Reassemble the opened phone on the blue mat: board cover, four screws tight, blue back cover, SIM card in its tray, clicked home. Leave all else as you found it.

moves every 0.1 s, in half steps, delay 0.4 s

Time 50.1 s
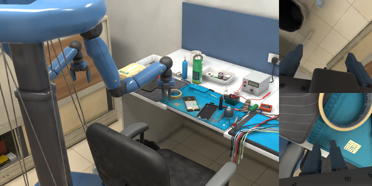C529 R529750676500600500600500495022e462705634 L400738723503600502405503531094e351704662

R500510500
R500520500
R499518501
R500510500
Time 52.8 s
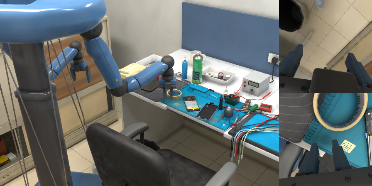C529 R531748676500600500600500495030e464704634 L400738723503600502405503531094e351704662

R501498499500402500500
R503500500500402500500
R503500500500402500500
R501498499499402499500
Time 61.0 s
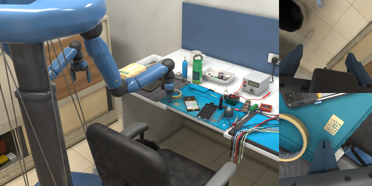C529 R533751676503600500502500400003e464704634 L400738723503600502405503531094e351704662

R507492501508532500500
R511486503518566502500
R514488503524580504500
R514492503525586509500
R516494504524588513500
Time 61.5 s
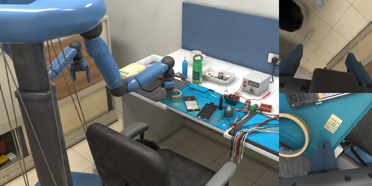C529 R533749676503600501499501400003e465704634 L400738723503600502405503531094e351704662

R516494504525588517500
R517494506525588520500
R516494504525586523500
R516494504527584527500
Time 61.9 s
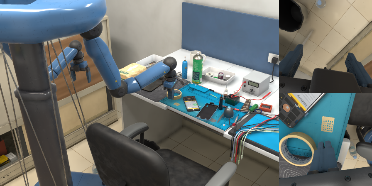C529 R537747677504599516441515421003e465704631 L400738723503600502405503531094e351704662

R514492503527584533500
R514492503527584536500
R516492504525582537500
R516494504525578543500
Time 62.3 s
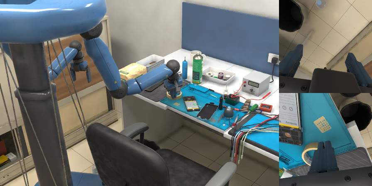C529 R540746678504594533403512478003e465705629 L400738723503600502405503531094e351704662

R516494504528576546500
R514492503526576550500
R514492503526574553500
R516490504525570554500
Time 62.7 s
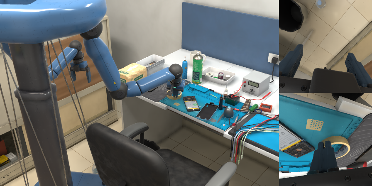C529 R543744679505587548409483539003e466705627 L400738723503600502405503531094e351704662

R516492502525568557500
R517490503526566561500
R514492503528562562500
R514492503528560565500
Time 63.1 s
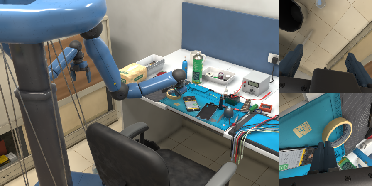C529 R547743680505578563457445571003e467704625 L400738723503600502405503531094e351704662

R516492502526558570500
R516490502526554572500
R516490502526550572500
R514490503526548575500
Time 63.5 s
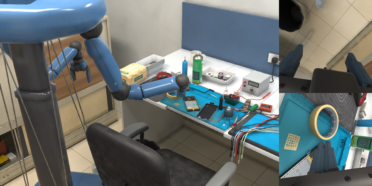C529 R550741680505566575523426563003e469704623 L400738723503600502405503531094e351704662

R514490503526544578500
R516490502525540579500
R514490500523536575500
R508494500515522547500
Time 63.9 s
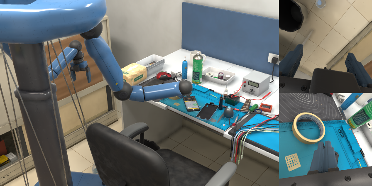C529 R554739681505552585580447528003e472703622 L400738723503600502405503531094e351704662

R503496500507508516500
R500498500
hold
hold
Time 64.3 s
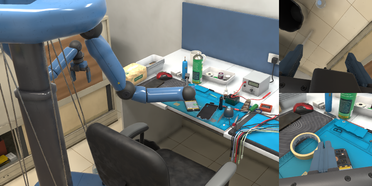C529 R557737681504538592600497496003e476701621 L400738723503600502405503531094e351704662

R500498500 L500504500
Re497514500 L500512500e500514500
Re497528500 L499522499e500526500
Re497534500 L500528500e500532500
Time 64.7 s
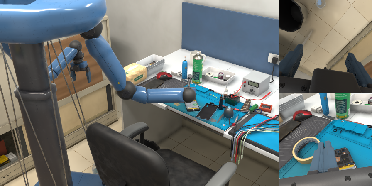C529 R557737681505537593600500495003e476701621 L400738723503600502405503531094e351704662

Re497534500 L500530500e500534500
Re497538500 L500534500e500536500
Re499536501 L500534500e500536500
Re500534500 L500532500e500532500
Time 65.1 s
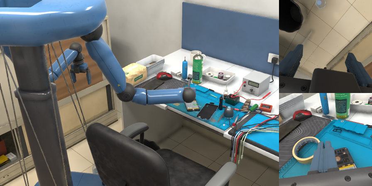C529 R557737681505537593600500495003e475706621 L400742723503600502405503531094e351709662

R500500500e500528500 L500526500e500528500
Re500520500 L500520500e500520500
R500500500 L500510500e500512500
hold
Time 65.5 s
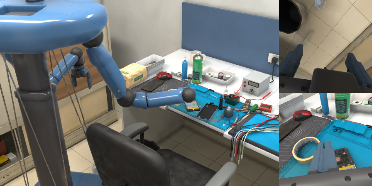C529 R557737681505537593600500495003e474714621 L400750723503600502405503531094e351716662

hold
hold
hold
R544514496499500501500
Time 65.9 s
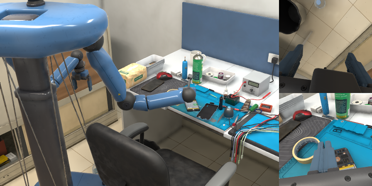C529 R557737681505537593600500495003e475717621 L400752723503600502405503531094e351719662

R589528494
R596528492
R584526494
R567520494
R535508496
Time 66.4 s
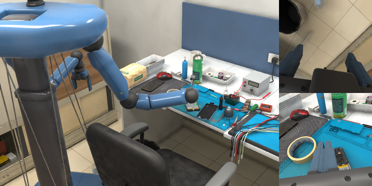C529 R567739681505537593600500495003e485712622 L399752723504600502405503531094e351719662

hold
hold
hold
hold
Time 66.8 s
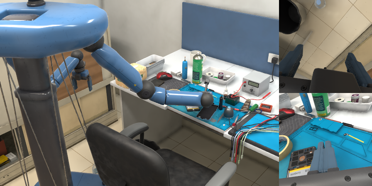C529 R581744679504537593600500495003e501700622 L400752723503600502405503531094e351719662

R473502498
R448504498
R436506498
R438504499
